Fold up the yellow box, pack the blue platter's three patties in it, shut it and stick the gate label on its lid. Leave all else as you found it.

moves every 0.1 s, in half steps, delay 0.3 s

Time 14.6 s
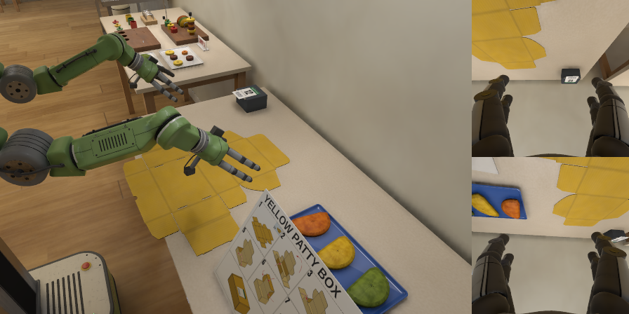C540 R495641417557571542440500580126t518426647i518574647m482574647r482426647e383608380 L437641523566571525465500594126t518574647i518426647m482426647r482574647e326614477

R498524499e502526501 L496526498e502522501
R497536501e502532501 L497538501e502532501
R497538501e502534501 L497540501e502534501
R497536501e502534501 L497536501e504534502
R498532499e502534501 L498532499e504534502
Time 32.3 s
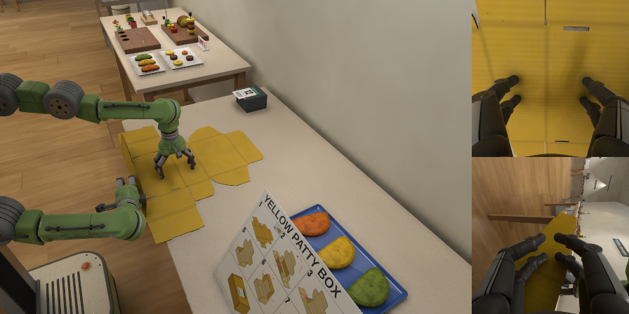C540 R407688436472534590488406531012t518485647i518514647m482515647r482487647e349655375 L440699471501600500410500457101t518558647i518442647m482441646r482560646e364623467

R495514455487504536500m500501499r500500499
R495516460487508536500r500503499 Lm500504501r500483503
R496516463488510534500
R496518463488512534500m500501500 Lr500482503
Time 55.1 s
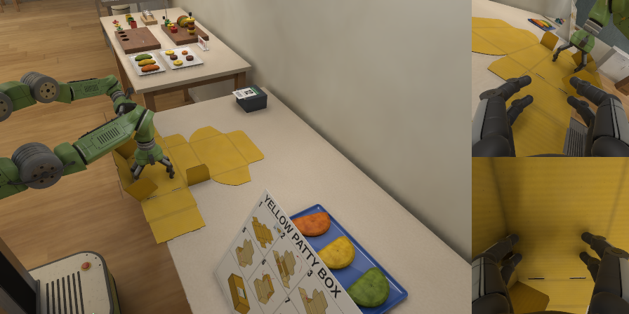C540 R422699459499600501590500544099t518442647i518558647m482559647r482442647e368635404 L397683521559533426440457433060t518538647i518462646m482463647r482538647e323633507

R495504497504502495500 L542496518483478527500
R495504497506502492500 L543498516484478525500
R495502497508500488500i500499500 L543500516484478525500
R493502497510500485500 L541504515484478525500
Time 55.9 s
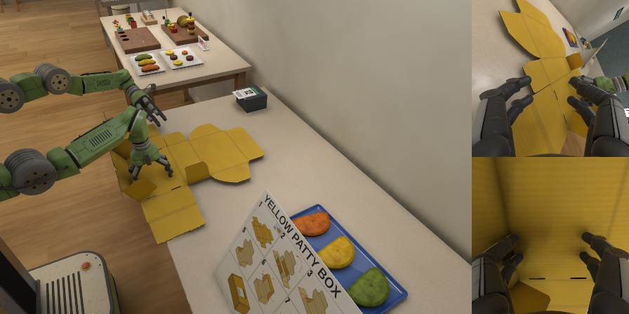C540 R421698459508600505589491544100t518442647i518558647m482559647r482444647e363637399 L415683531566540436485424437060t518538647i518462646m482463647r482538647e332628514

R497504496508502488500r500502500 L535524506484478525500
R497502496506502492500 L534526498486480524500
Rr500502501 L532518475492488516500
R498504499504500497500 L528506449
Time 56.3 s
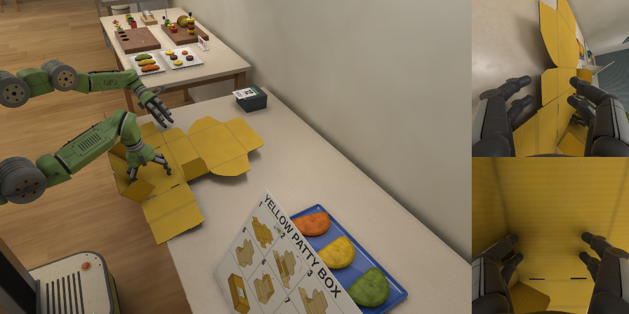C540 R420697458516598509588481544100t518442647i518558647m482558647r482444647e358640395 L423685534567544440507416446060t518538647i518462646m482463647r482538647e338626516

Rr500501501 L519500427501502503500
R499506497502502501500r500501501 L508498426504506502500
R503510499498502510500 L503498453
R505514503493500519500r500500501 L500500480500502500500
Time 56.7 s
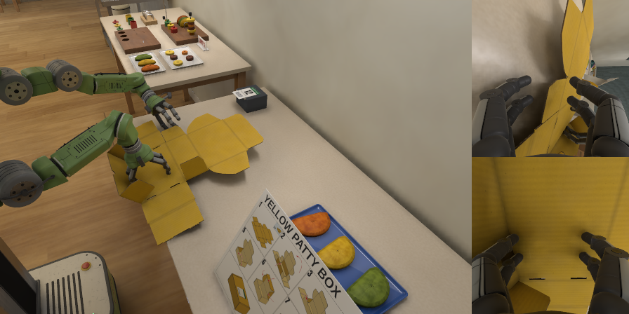C540 R420697458520597511587477543100t518442647i518558647m482558646r482443646e356641393 L431690530566549443525414455060t518538647i518462646m482463647r482538647e342626513

R507518503491500524500r500499501
R505524503491500524500
R502526501492502521500
R499526497495502515500i500502500r500501501 L501494498
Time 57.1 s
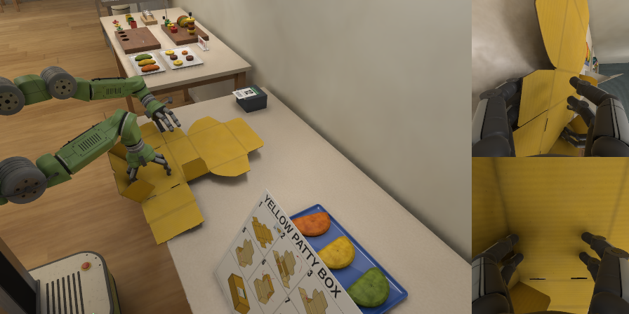C540 R420698458516598509588482543100t518442647i518558647m482558646r482444647e360639397 L432690519565551443524415453060t518538647i518462646m482463647r482538647e341628506

L507476486504502502500i500502500
Ri500503500m500500501 L515460469507504503500
R494522495 L521458455509506504500i500503500
Ri500503500m500500501 L525468448506506505500i500501500m500503500
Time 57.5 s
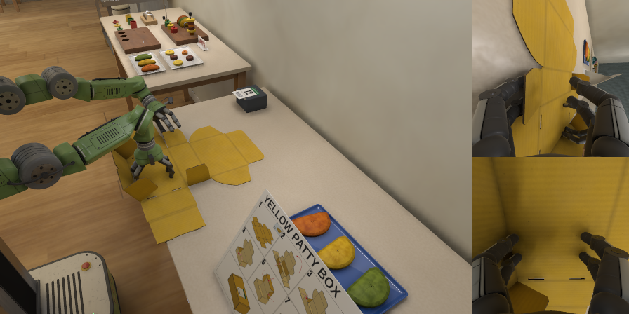C540 R422699459499600501590501544098t518442647i518556647m482558646r482441647e368634404 L432690519564550442524415453062t518538647i518460647m482461647r482538647e341628506

Ri500503500 L527482444506504505500
Ri500503500 L527496442507504503500m500505500
L527514444505504503500
L525528448m500505499
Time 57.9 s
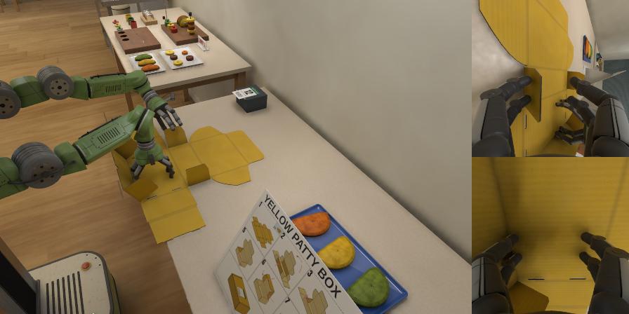C540 R422699459499600501590500544099t518442647i518557647m482558646r482442647e368634404 L435683513561555443525418448060t518538647i518462647m482459647r482538647e341626500

L521542455m500504499
Ri500503499r500502501 L516546466
Ri500502499 L509532480
Lm500499501
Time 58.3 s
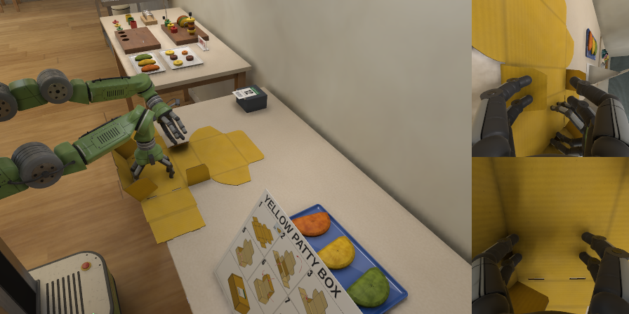C540 R422699459499600501590500544100t518442647i518558647m482558646r482441647e368634404 L442685500558559444526421444060t518538647i518462647m482463647r482538647e344626494

Ri500498500 Lm500495502
Lm500494502
Lm500492502
Rm500500501 Lm500491502
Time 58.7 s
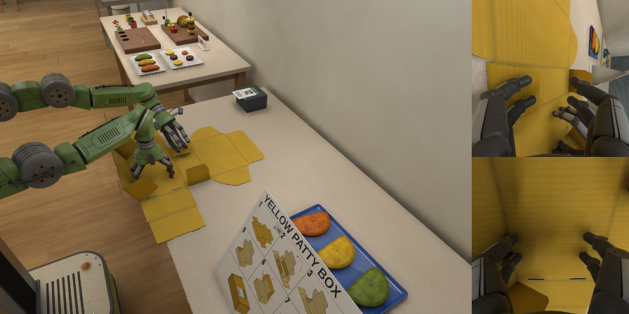C540 R422699459499600501590500544102t518442647i518560646m482558646r482441646e368634404 L444691495558559444526421444060t518538647i518462647m482468645r482538647e345629493

Lm500490501
Lm500489501
Rr500503501 Lm500488501
Lm500487501
Lm500487501
Lm500486501
Lm500485501
Lm500484501
L499504502m500483501
L492480521m500483501e492508507
R495522496500502504500 L486456544500502500500m500483501
Rm500500501 L475454566496500498500
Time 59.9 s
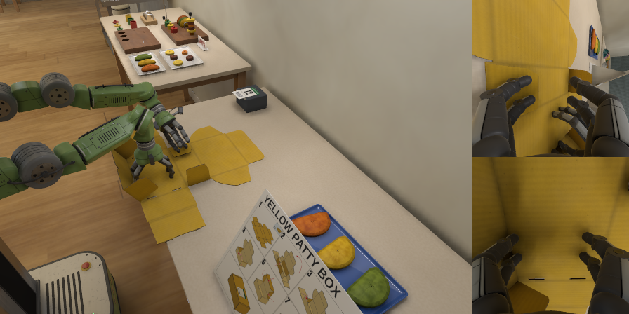C540 R422699459499600501590500544100t518442647i518559646m482558646r482442646e368635404 L444690495558559444526421444060t518538647i518462647m482466646r482538647e345629493

L472466573494498493500t500497500i500503500m500496499r500497500
L483490558501500485500t500491500i500508500m500507499r500492500
L504500542510504474500t500489500i500511500m500509499r500489500
L519506531515506467500t500495500i500505500m500511500r500495500
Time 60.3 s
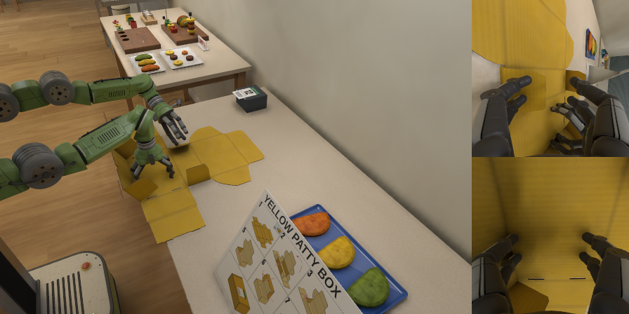C540 R422699459500600500590500544100t518442647i518559646m482558646r482441646e368635404 L441683504558558443525421445060t518538647i518462647m482450648r482538647e344627496

L522508528515506467500t500496500i500505500m500512500r500495500
L529508532515506467500i500503500m500512500r500497500
L538508522515506469500m500512500
L547504485509504480500t500496499i500505499m500504499r500495499
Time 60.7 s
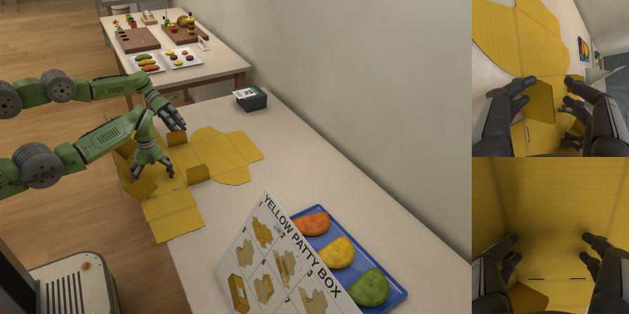C540 R422699459500600500590500544100t518442647i518559646m482558646r482442646e368635404 L441682514566550444510420441042t518528647i518471647m482457647r482529647e342630501

Rr500504502 L549500448t500488496i500517495m500514496r500483495
L524498449501500498500t500500499i500500501m500504500r500500501
L493492472502504496500t500503501i500496501r500504501
L474482485502510492500
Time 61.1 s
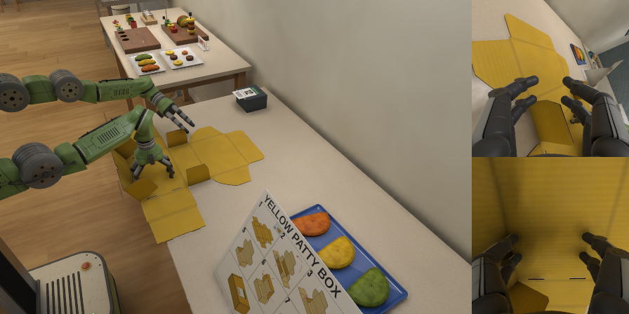C540 R422699459500600500590500544100t518442647i518559646m482558647r482441646e368635404 L449683517573541445492426434036t518526647i518474647m482470647r482526647e347631505

L471470486502516487500
L462464482501522483500
L453460478502526481500m500503500
Rr500505501 L453468478501524483500
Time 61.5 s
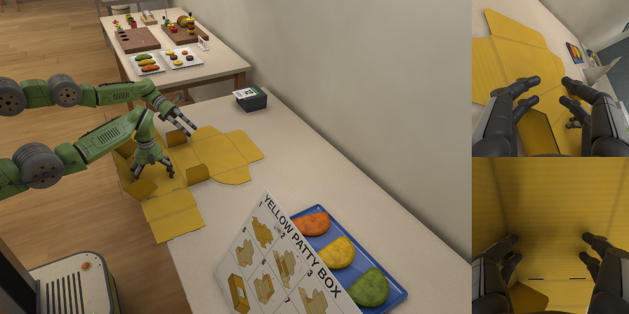C540 R422699459499600500590500544100t518442647i518559646m482558647r482442647e368635404 L450681510573539443487427433034t518525646i518476646m482473647r482525646e346633501

Rm500501501 L458478480500520487500m500506499
L461484484499518488500m500507499
L462486482499516488500m500508499
Rr500505501 L462490482501516489500m500508499
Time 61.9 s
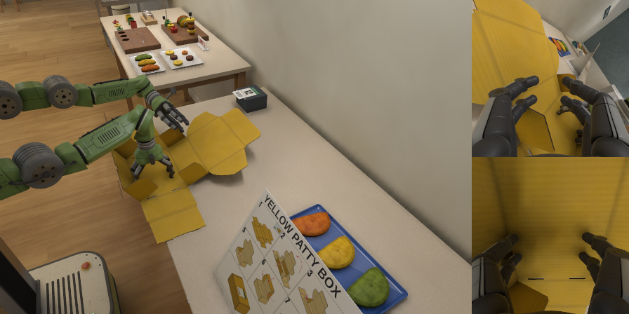C540 R422699459499600500590500544100t518442647i518559646m482558647r482441647e368635404 L441673506567531433467432435036t518526647i518474647m482469647r482526647e341634500

L460494481501516489500
L459496483501516489500m500507498
L458498482500516487500
L449502478501520485500
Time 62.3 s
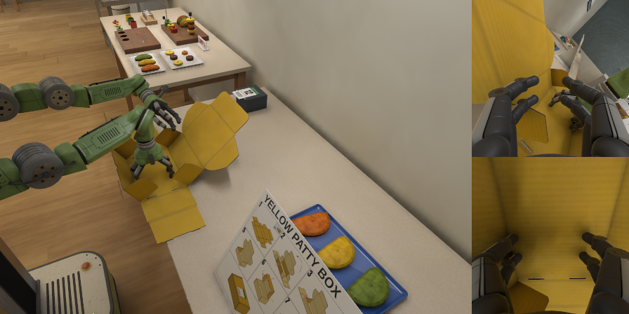C540 R422699459500600500590500544100t518442647i518559646m482558647r482442647e368635404 L434669502562526426453437439036t518526647i518474647m482473647r482526647e338635500

L440508474500524480500m500503499
L440514476500522480500m500502500
L449518482500520482500m500499501
L464518487499514488500m500496501
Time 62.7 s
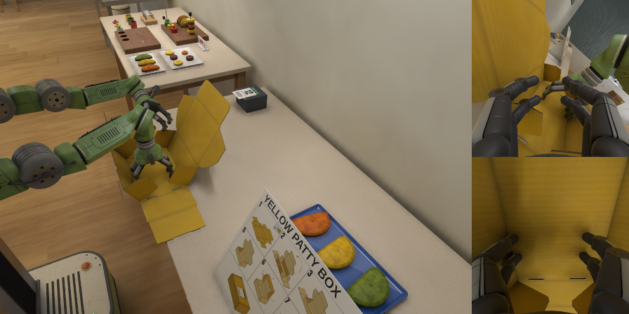C540 R422699459500600500590500544100t518442647i518559646m482558647r482442647e368635404 L424668498555521419439444444036t518526647i518474647m482477646r482526647e335637499

L478520490499508493500m500496501
L487520494499504497500
L493518497
L497510496
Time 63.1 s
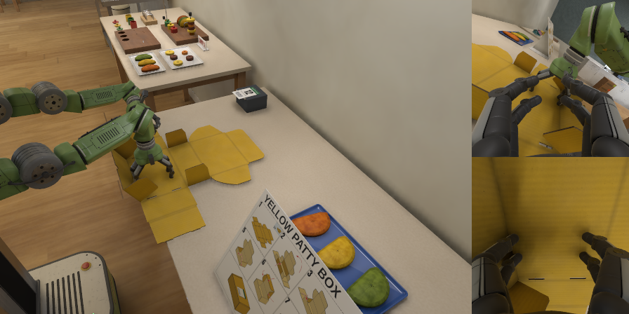C540 R421699459500600500590500544100t518442647i518559646m482558647r482442647e368635404 L413671494546515412426453453036t518526647i518474647m482477646r482526647e332639498

hold
Rm500499500
Rm500499500
hold
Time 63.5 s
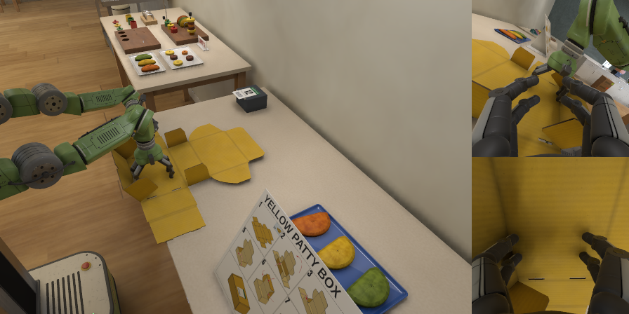C540 R421699459500600500590500544100t518442647i518559646m482558647r482442647e368635404 L411674493544514411424453455036t518526647i518474647m482475647r482526647e331640498

R495522496m500500501
L502500501
Rm500500501 L504502502
hold
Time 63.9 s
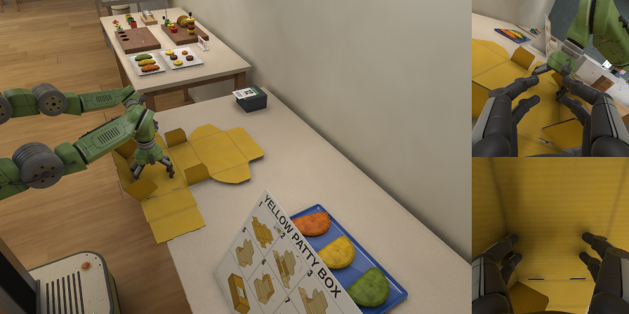C540 R422699459499600500590501544100t518442647i518558646m482558646r482441646e368635404 L411674493544514411424453455036t518526647i518474647m482475647r482526647e331640498

hold
Rr500506501
hold
L517486506500498504500e507500503
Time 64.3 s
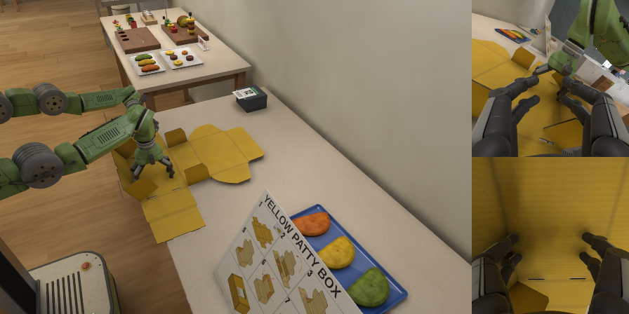C540 R422699459499600500590500544100t518442647i518558646m482558646r482442646e368635404 L411675494544514411424453455036t518526647i518474647m482475647r482526647e332640498

L550464520500492509500
Rr500506502 L575456529499484515500
L582464532497478521500
Rm500499502 L580480531497474525500
L578488531499472526500
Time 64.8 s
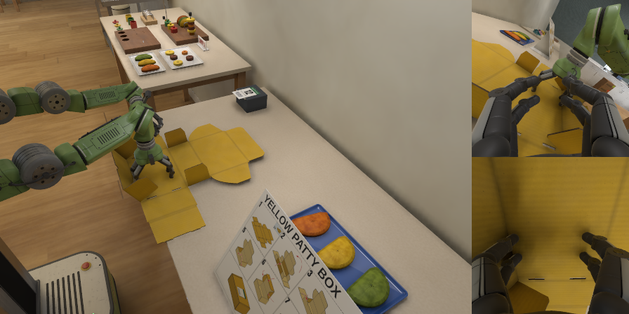C540 R422699459499600500590500544100t518442647i518558646m482558646r482442646e368636404 L418670497547516413428450452036t518526647i518474647m482475647r482526647e334639500

L578500526499470526500
Rm500500501 L580512527499470526500
L579528524499470526500
L573544519498470523500
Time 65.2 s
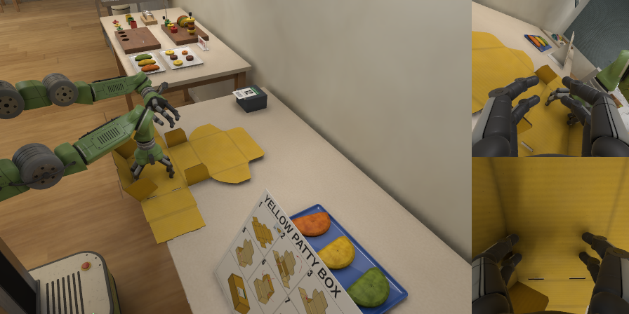C540 R422699459500600500590500544100t518442647i518558646m482558647r482441647e368636404 L435666503558523422447438442036t518526647i518474647m482475647r482526647e341634503

Rr500507502 L558560512498468523500
L546568506498468523500
L525558499500474520500
L500534491499486511500
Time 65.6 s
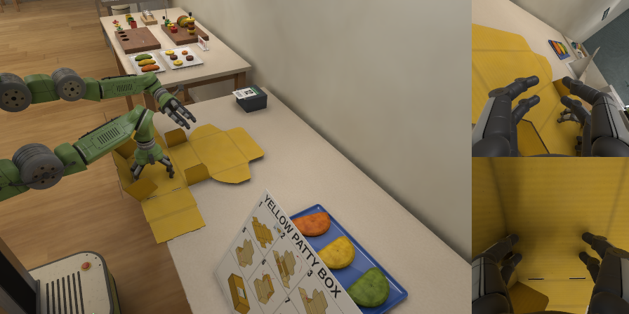C540 R422699459500600500590500544100t518442647i518558646m482558647r482441647e368636404 L451673508568533434472429435036t518526647i518474647m482475647r482526647e349629505

Rr500507501 L486514491500494504500
hold
Rr500507501
hold
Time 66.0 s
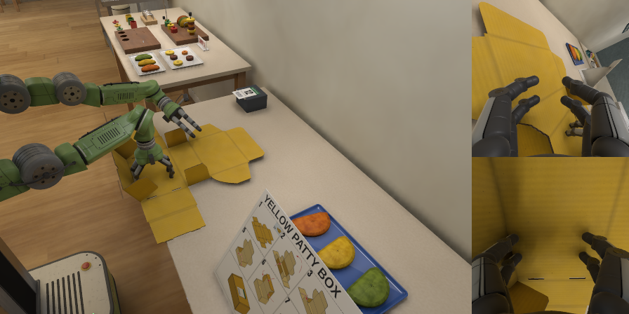C540 R422699459500600500590500544100t518442647i518558646m482558647r482441647e368636404 L455682508572540444489426434036t518526647i518474647m482475647r482526647e350632502

L501502498
L495500496501500498500
L486496491501502498500
L478490490500506496500e480522491
Rm500500501 L476478491502512490500
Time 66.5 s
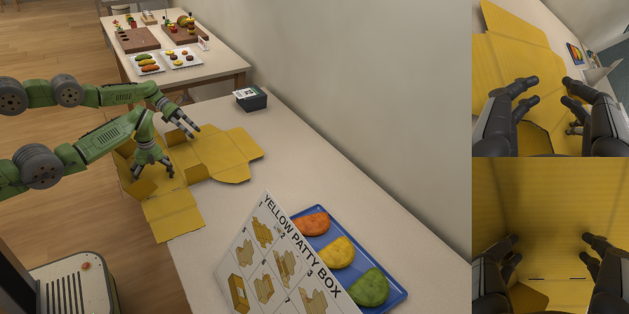C540 R422699459500600500590500544100t518442647i518558646m482558647r482442646e368636404 L454682508573540444490426433036t518526647i518474647m482475647r482526647e349633501

Rm500500501 L468472487502518486500
Rm500499500 L459464483501524483500
L455466483501524483500
L459474485501520485500
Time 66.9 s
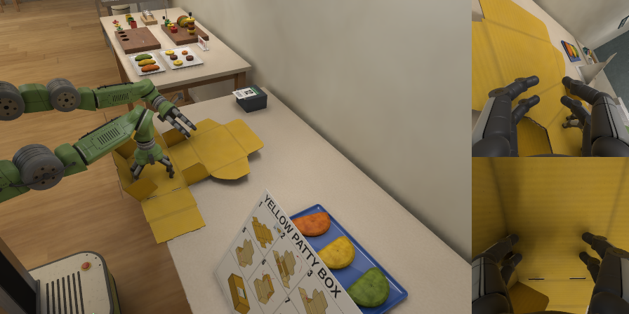C540 R422699459500600500590500544100t518442647i518558646m482558647r482442646e368636404 L450680506572538442484428433036t518526647i518474647m482474647r482526647e345636499

Rm500500501r500508502 L463482485500518487500
L465484486500518487500
L464486487502516487500
L464490487502514487500
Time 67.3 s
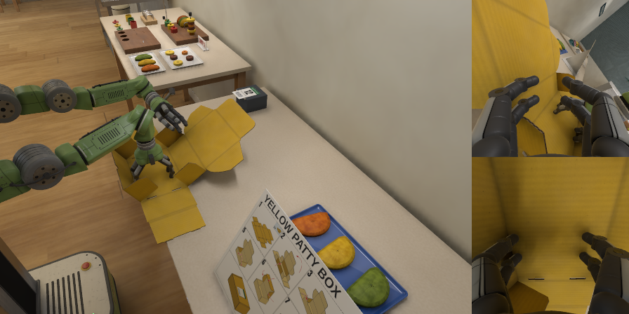C540 R422699459499600500590501544100t518442647i518558646m482558646r482442646e368636404 L440672502566530431463433436036t518526647i518474647m482473647r482526647e341637499

L461494484501516489500
L461496484499516488500
Rm500499501 L455498483501518485500
L443504480500520480500
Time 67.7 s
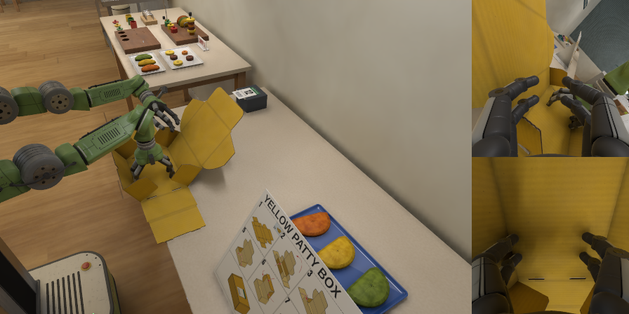C540 R422699459499600500590501544100t518442647i518558646m482558646r482442647e368636404 L432669500560525424449438440036t518526647i518474647m482473647r482526647e338638498

L438510477500522480500m500502500
L441516479500520482500
L457522484500516487500
L470524488497512492500
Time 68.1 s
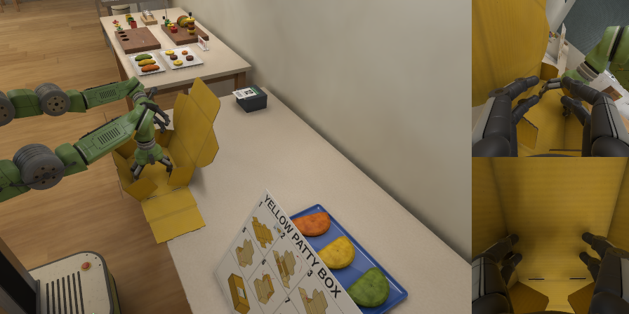C540 R422699459499600500590501544100t518442647i518558646m482558646r482442647e368636404 L422668496552519417434447447036t518526647i518474647m482474647r482526647e334640498

L482526491
Rm500498502 L490526493497502501500m500497500
L496522494m500493500
Lm500490501
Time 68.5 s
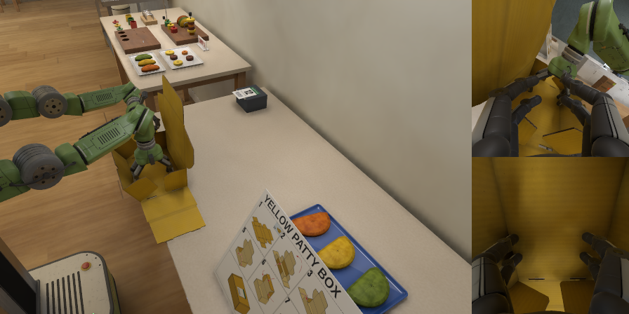C540 R421699459499600500590501544100t518442647i518558646m482559646r482442647e368636404 L413671493545514412424454454036t518526647i518474647m482479646r482526647e331642497

Rr500506501 Lm500488501
Rm500497501 Lm500486502
Lm500485502
R499508497m500496501r500505501 Lm500484502
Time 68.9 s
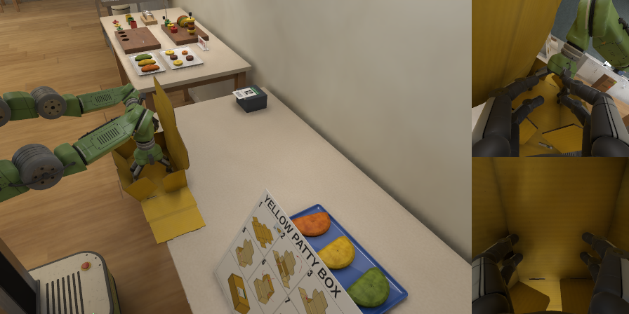C540 R421699459499600500590500544100t518442647i518558646m482559647r482443647e368636404 L412672493545515412423456453036t518526647i518474647m482482645r482526647e331643497

R501480498 Lm500483502
R504446497509500504500t500505500i500493500m500494500r500506500 Lm500481502
R505418494524496505500t500511500i500487500m500491499r500508499 Lm500479502
R502418487532492507500t500511500i500487500m500491499r500510499 Lm500477502
R501428483534492507500t500508500i500487501m500490500r500511500 Lm500476502
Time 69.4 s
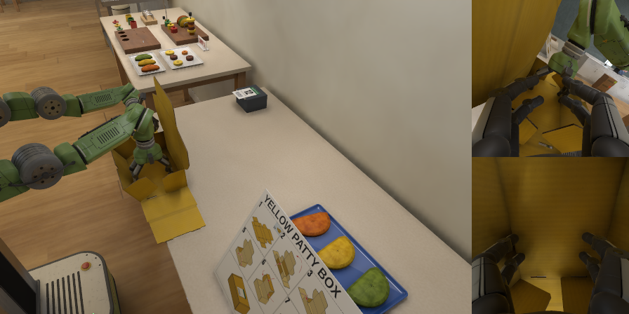C540 R421696459498600501590501544100t518442647i518558646m482557648r482447648e368635404 L412672493545515412424456453036t518526647i518474647m482482645r482526647e330643496

R500440482534492507500t500505500i500487501m500488500r500512500 Lm500476502
R499450484536492508500t500505500i500488500m500488500r500510500 Lm500475502
R499460484536492508500t500506500i500495500m500488500r500505500 Lm500475501
R498466481534492507500t500507500i500496500m500495500r500504500 Lm500474501
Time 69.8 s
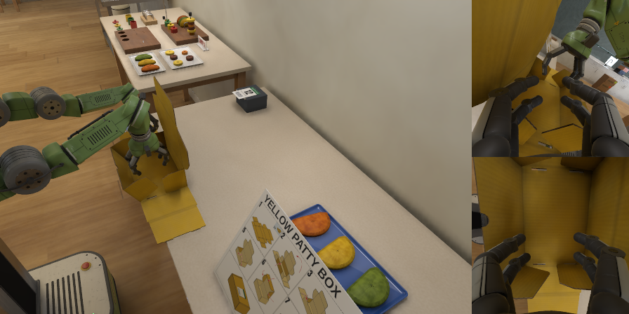C540 R421679457494597524587494548073t518454647i518543647m482547647r482458647e366631396 L412672492545515412424456453036t518526647i518474647m482479646r482526647e330643496

R496472480534492507500t500501500i500499500m500499500r500501500 Lm500474501
R496476480534492507500t500508499i500486498m500488498r500514498 Lm500473501
R496482480534492507500t500502500i500499500m500498500r500501500
R496488480534492507500t500505500m500499500 Lm500473500
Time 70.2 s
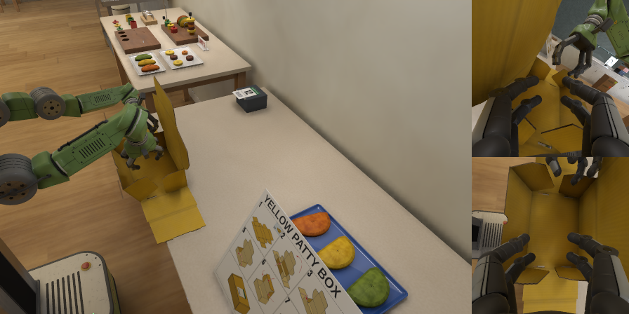C540 R419670453488587548585485550058t518461647i518535647m482535647r482466647e362631388 L412672492545516412424456453036t518526647i518474647m482478646r482526647e330643496

R496492480534492507500 Lm500473500
R496492480534492507500 Lm500472499
R496494480536492508500t500501500i500501500 L503522499
R496498480536492508500 Lm500472499
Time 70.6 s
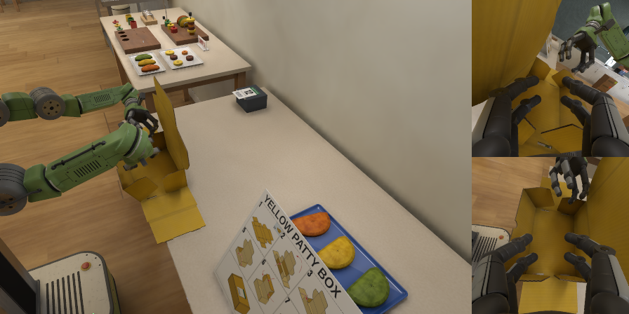C540 R418665449481571567583475550050t518465647i518532647m482532647r482469647e359634382 L412672492545516412424456453036t518526647i518474647m482477647r482526647e330643496

R498500481535492506500
R498502481535490506500 Lm500471500
R500502482534490507500
R501506485534492507500
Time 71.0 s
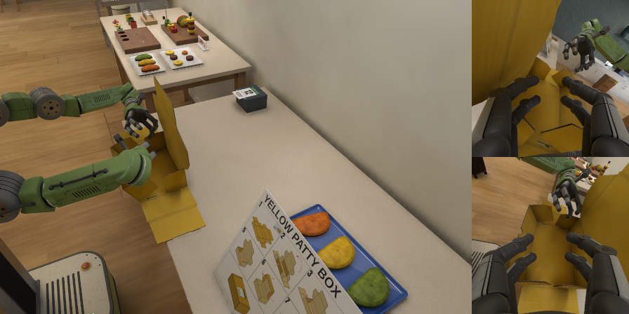C540 R416663445474553581582468547050t518466647i518533647m482533647r482468647e358636379 L411672492546516412424456452036t518526647i518474647m482476646r482526647e330643496

R506518487534492507500
R511532490532492506500 Lm500473499
R517536497523494507500 Lm500475499
R522534506510498507500
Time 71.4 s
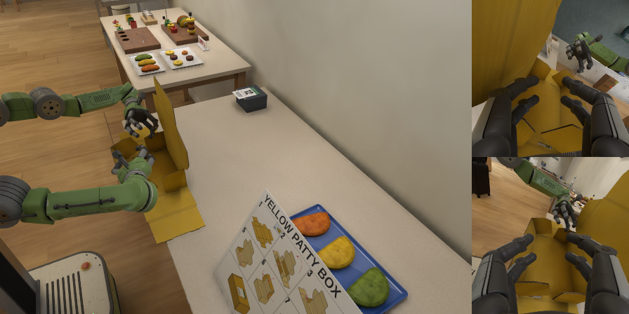C540 R415663441467527590580458542050t518467647i518533647m482533647r482467647e359639377 L412672493546516412424456452036t518526647i518474647m482473647r482526647e330643496

R527528513498500513500 Lm500477499
R531520519491500520500 Lm500478499
R531516519485500526500
R531518519484500528500r500498500 Lm500480499
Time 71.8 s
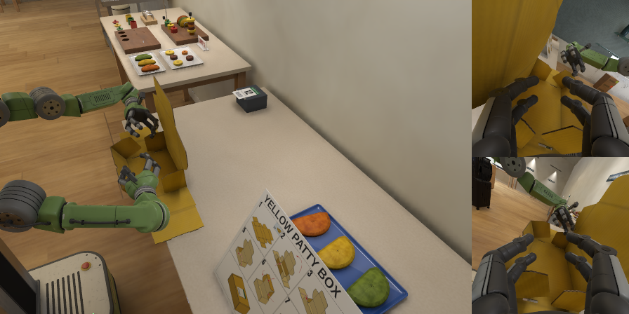C540 R418669440462512592581457539050t518467647i518533647m482533647r482467647e367643377 L412671493546516413424457452036t518526647i518474647m482471647r482526647e330643496

R532520517485500526500
R532522517485500526500 Lm500481500
R530524516485502526500r500497500 Lm500481500
R528526516485502526500 Lm500482500
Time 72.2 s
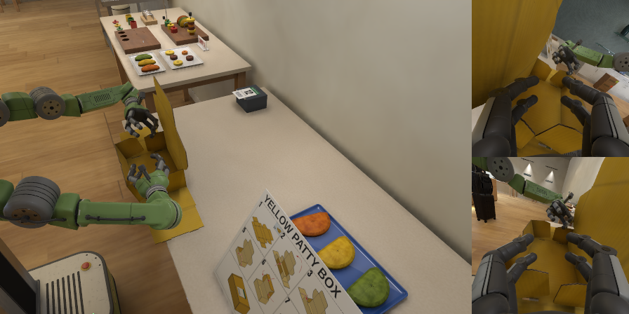C540 R424671443460512591587476542050t518467647i518533647m482533647r482468647e375641378 L412671493546516412423457452036t518526647i518474647m482471647r482526647e330643496

R520526514489500519500 Lm500482501
R510524511494500508500 Lm500483501
R499524506
R492526503
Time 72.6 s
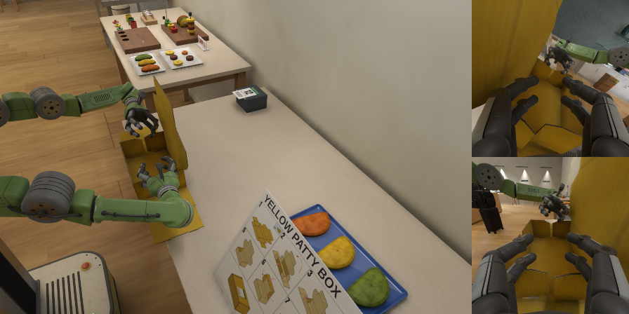C540 R430675446457513589590497543050t518467647i518533647m482533647r482467647e385639381 L412672493546516412423457452036t518526647i518474647m482472647r482526647e330643496

R490530502m500502500 Lm500484500
Rr500497500
Rm500502500r500496500 L502526496492502507500m500486500
Lm500487500
